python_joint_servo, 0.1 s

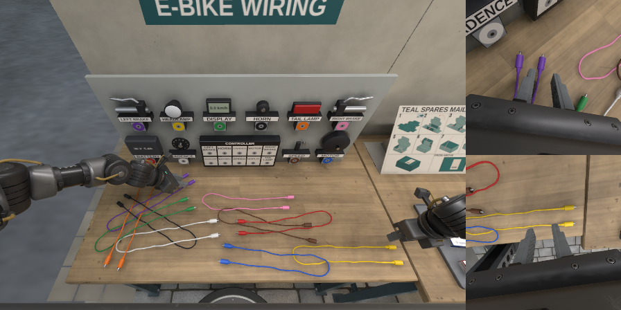R joints 8 77 -30 118 -70 -24 -68, 324 -490 954, 10 1 -99, 10 -99 0, 28. L joints 58 39 -99 81 -21 -7 -113, 573 206 860, 36 -47 -81, -79 -61 0, 28. Torso joints 906. Base. Head 0 52. Camera 126 0 1595, 62 0 -78, 0 -100 0
right.servo_j([0.141, 1.346, -0.532, 2.060, -1.229, -0.413, -1.195])
right.gripper.move(0.028)
left.servo_j([1.011, 0.684, -1.733, 1.411, -0.366, -0.128, -1.973])
left.gripper.move(0.028)
torso.move(0.906)
base.move(0.000, 0.000, 0.000)
head.move(0.000, 0.900)

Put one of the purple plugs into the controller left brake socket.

right.servo_j([0.141, 1.347, -0.531, 2.061, -1.229, -0.412, -1.191])
left.servo_j([1.006, 0.666, -1.733, 1.382, -0.362, -0.118, -1.978])
